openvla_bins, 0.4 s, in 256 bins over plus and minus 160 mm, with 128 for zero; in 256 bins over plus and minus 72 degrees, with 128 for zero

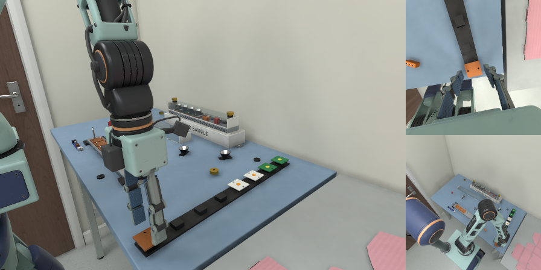R -102 161 452, 5 94 34, 67 22 -70, 60. Base. Camera 355, -4 -94 -34

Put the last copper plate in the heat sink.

128 132 130 128 128 128 111 128 128 128
